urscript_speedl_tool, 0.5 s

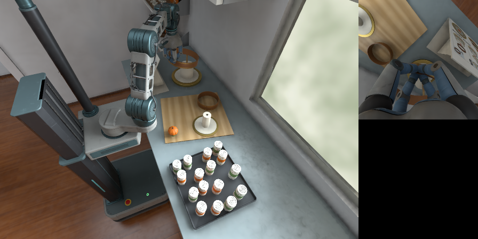R -43 597 935, 2 100 2, -20 -1 98, 4, tips 0 -13 154, 10 0 156, 0 11 158, -7 0 157. Base. Camera 1683, -1 78 63, 100 2 0

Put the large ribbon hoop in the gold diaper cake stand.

speedl(in_tool([-0.032, 0.043, -0.053, -0.10, -0.23, -0.17]), a=5)
rq_move(255)
set_thumb([0.000, -0.002, 0.002])
set_index([-0.002, 0.000, 0.000])
set_middle([0.000, 0.000, 0.000])
set_ring([0.000, 0.000, 0.000])
set_base([0.000, 0.000, 0.000])
